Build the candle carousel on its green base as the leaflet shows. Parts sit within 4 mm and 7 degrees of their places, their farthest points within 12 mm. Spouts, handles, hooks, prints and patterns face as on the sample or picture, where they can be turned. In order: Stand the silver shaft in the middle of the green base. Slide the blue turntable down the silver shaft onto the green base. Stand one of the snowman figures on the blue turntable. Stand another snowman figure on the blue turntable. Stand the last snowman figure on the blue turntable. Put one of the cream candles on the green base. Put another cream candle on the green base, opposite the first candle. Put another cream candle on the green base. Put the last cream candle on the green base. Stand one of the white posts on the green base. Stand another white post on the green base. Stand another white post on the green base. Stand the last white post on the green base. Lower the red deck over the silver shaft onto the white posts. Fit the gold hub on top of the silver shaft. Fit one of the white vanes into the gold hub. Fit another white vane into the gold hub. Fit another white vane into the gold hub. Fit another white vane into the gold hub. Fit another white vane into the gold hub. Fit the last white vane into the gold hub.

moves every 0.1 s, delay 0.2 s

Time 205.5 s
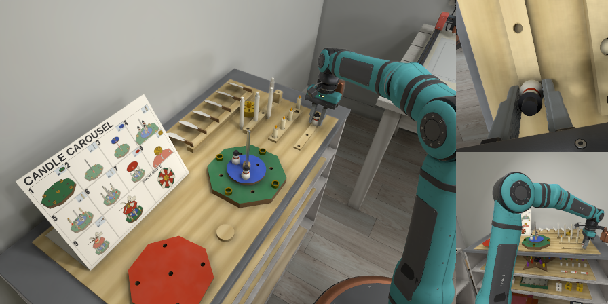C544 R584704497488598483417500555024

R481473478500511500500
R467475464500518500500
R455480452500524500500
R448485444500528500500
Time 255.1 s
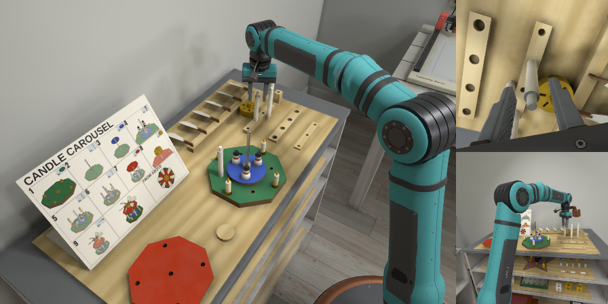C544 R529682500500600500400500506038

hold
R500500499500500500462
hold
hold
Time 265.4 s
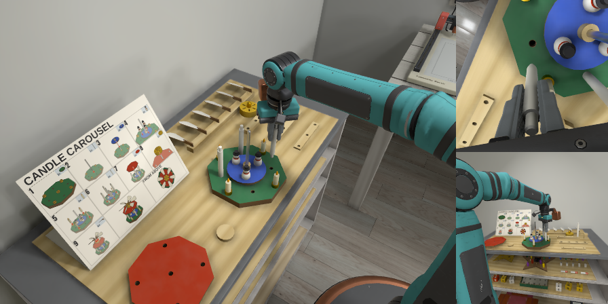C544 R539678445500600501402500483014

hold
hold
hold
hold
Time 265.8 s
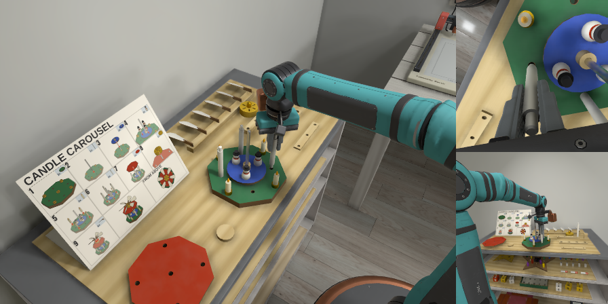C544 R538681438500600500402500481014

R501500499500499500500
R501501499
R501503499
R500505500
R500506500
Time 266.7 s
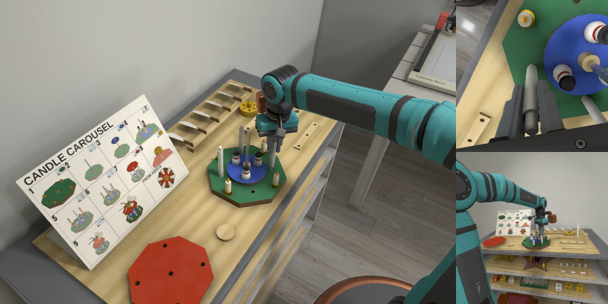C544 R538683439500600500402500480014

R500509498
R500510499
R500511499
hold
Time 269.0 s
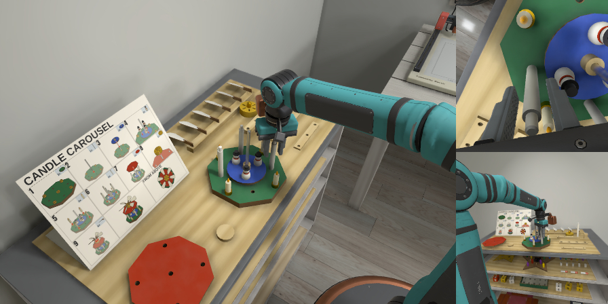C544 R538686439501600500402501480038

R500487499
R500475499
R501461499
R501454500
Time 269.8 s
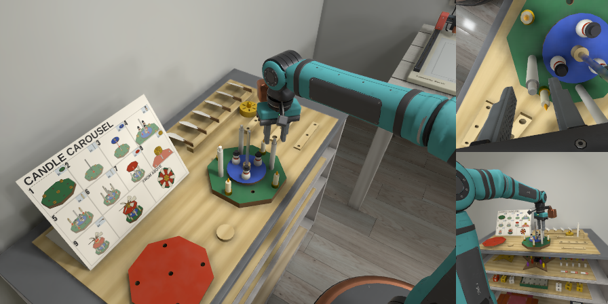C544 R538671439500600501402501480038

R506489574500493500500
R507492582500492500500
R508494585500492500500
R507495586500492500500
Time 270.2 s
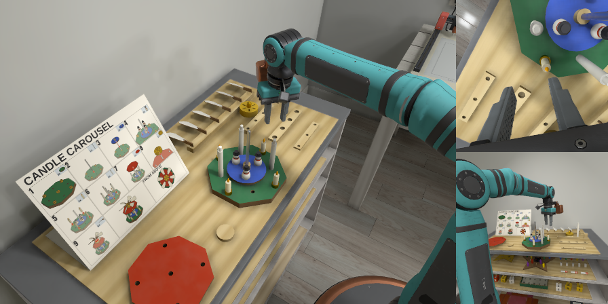C544 R539666457500600500403500475038

R507496587501492500500
R507497586501492500500
R507498586501492500500
R507500585501493500500
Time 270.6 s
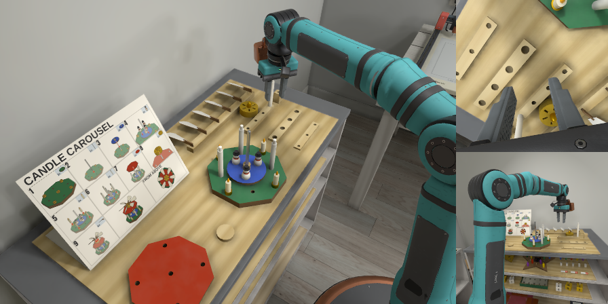C544 R541665485500600499406500466038

R507502580501493500500
R506505570501494500500
R504509550
R503510530500497500500
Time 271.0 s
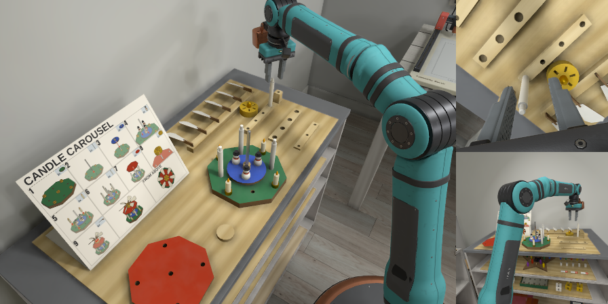C544 R543665512500600500409500459038

R501507513
hold
hold
hold
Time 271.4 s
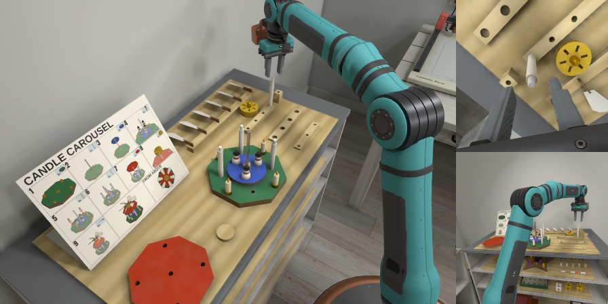C544 R544668522500600499410500456038

R501506499
R501515499
R501530499
R500542499
R500545499
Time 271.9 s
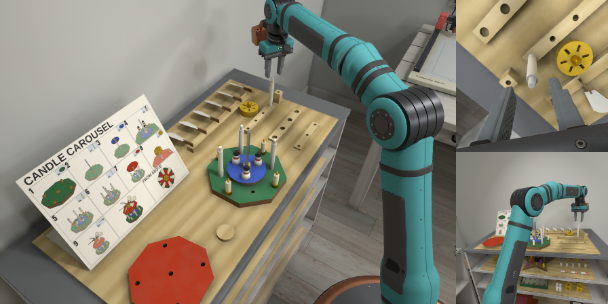C544 R544670522500600500410500456038

R500540499
R500526499
R501513499
hold
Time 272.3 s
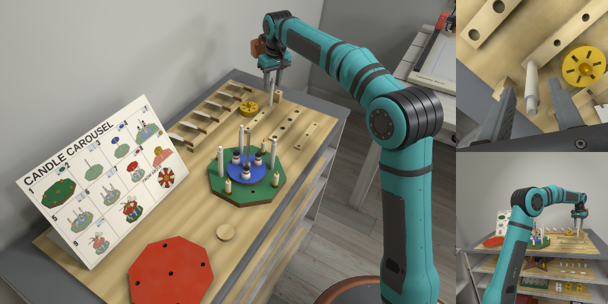C544 R544683522500600500410500456038

R501500498501500500462
hold
hold
hold
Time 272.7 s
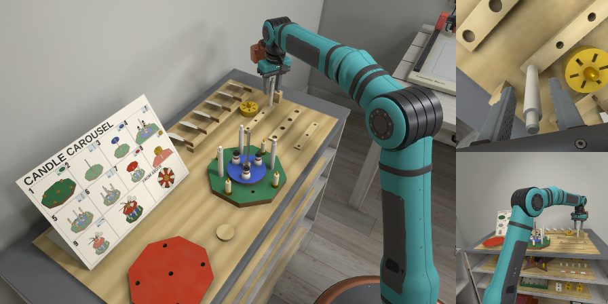C544 R544687523500600500410500456035

R500497499
R500491499
R500482498
R500468495
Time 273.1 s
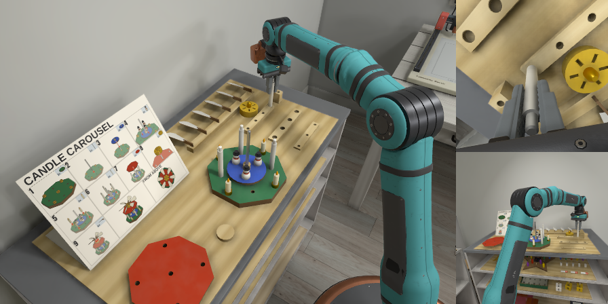C544 R544687522500600500410500456014

R500457488
R499454471500499500500
R498458452500498500500
R496468434500496500500
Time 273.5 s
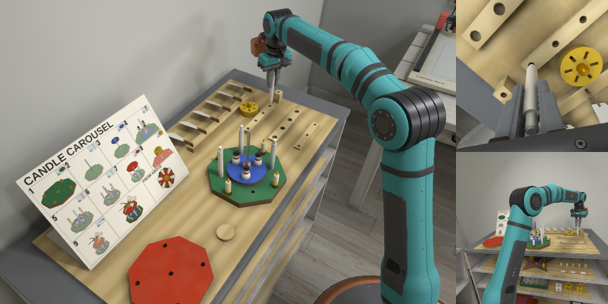C544 R544678521500600500410500456014

R494476422500495500500
R492484417500494500500
R490487414499494500500
R488489414499494500500
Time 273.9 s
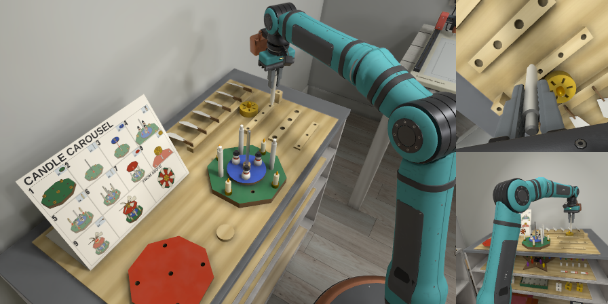C544 R543668501500600501412501452014

R487489414499494500500
R485489414500494500500
R484489415500493501500
R482489415500493501500
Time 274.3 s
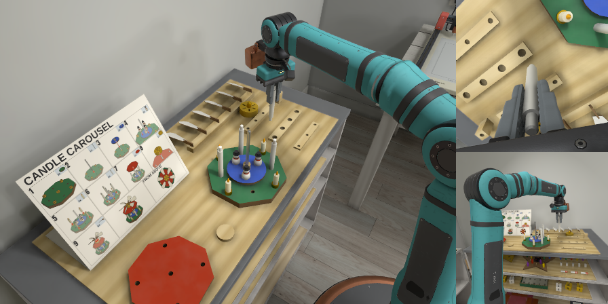C544 R539665475501600500416501446014

R480490416499493501500
R478494416499494500500
R477499416499494500500
R477508419499495500500
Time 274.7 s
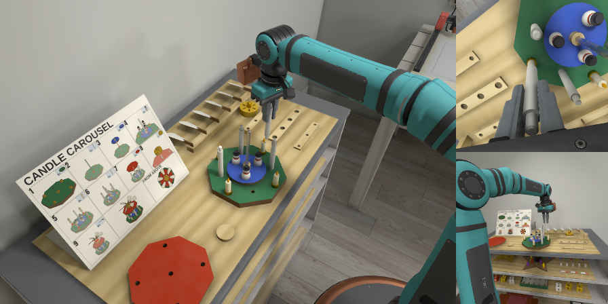C544 R533662448500600501420501440014

R477519425499495500500
R480534440
R484545456500497501500
R491545474
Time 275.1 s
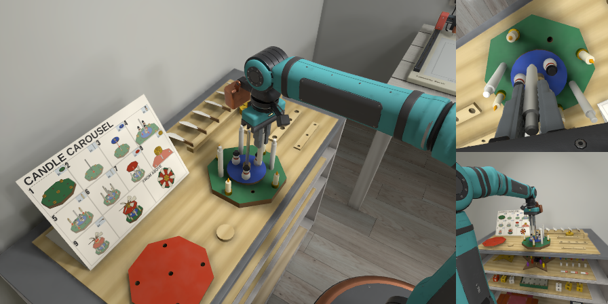C544 R525665423501600500424501435014

R496537487
R499523495
hold
hold
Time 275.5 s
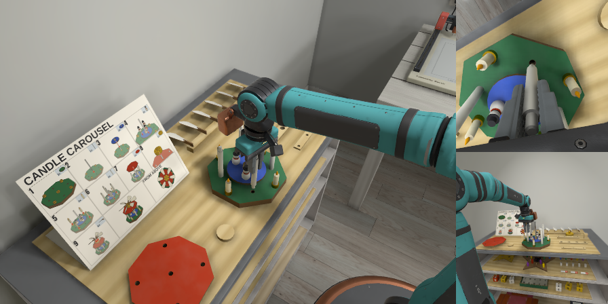C544 R522679415500600500425500434014

hold
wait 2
R501501499
R501502499
R501505499
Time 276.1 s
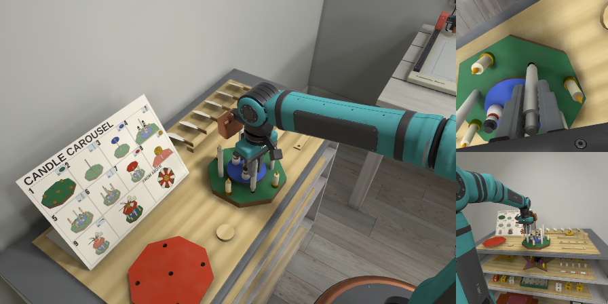C544 R522681415500600500425500434014

R500505500
R500506500
R501507500
R501507499
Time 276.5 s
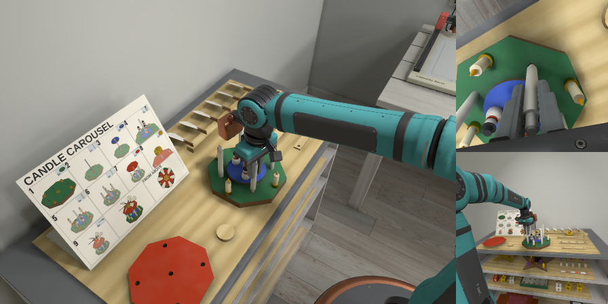C544 R522682415500600500425500434014

R501508499
R500509499
R500510499
R500510499
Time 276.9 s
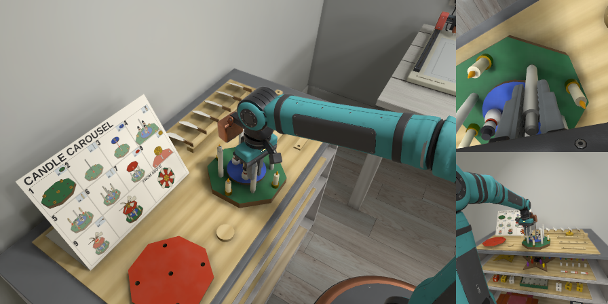C544 R522684415500600501425500434014

R501510499
hold
R501506499
R500504500
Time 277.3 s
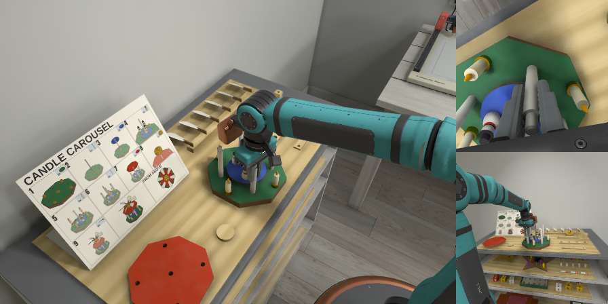C544 R522686415500600501425500434014

R500501500
R500499499
R501498499
R501497499
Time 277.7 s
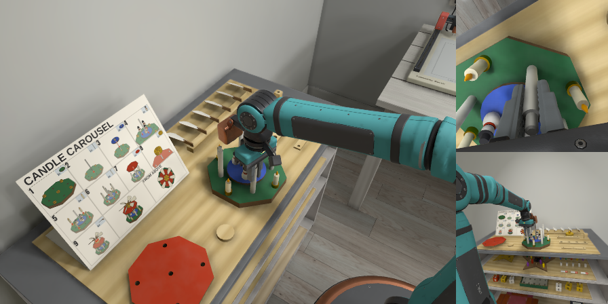C544 R522686415500600500425500434014

hold
hold
R501497499500500500523
hold
hold
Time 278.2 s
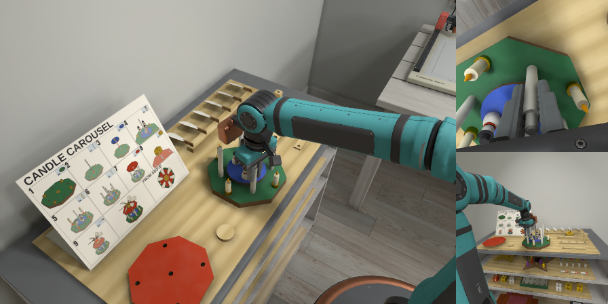C544 R522686415500600500425500434014

R500499500
R500498500
R500491500
R501480499
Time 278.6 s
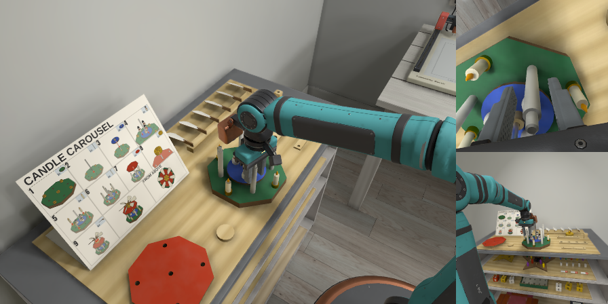C544 R522685415500600500425500434037

R501464499
R501450498
R502446492498501502500
R503451481496502504500
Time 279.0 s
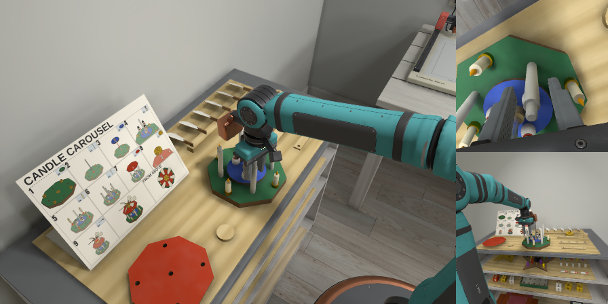C544 R522681415500600500425500434037

R503466460492505509500
R500481440488508515500
R496495425483511522500
R492504420480513528478
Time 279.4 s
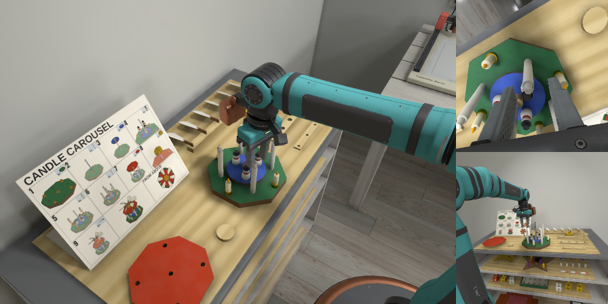C544 R522666410496600497424495436037

R488513424478514532500
R484519433478515536500
R478529445478516538500
R473537457480516538500
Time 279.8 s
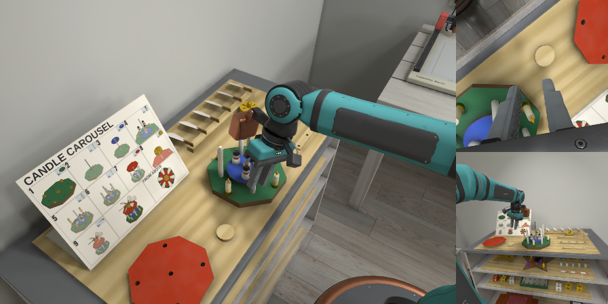C544 R520665387469593481422464449016

R466549469483515535500
R459557478487513531500
R455562483491511523500
R453562486494508515500
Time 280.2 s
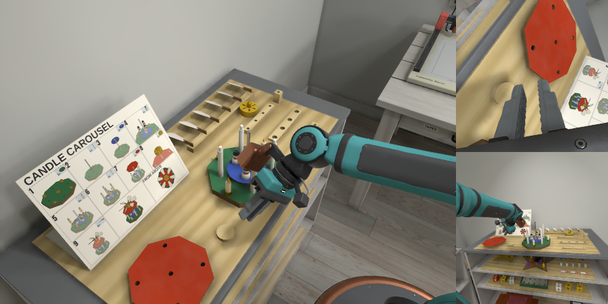C544 R512676371433568471438427473015

R459553488497505508500
R467541491
R480525494
hold
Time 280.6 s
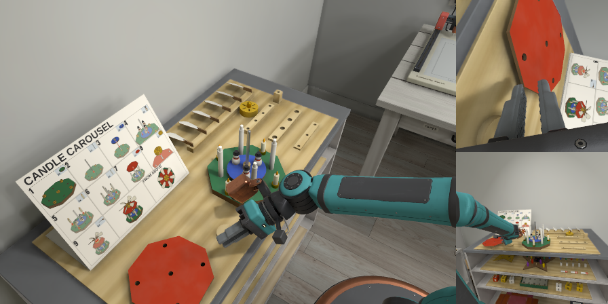C544 R498694366418550473452413485015

R497504498
hold
hold
hold
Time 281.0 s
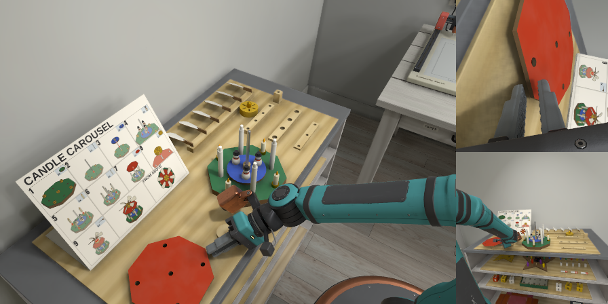C544 R493701365417549473453413485015

hold
R498503499
R495506498
R491507497
R490505496
R490502496
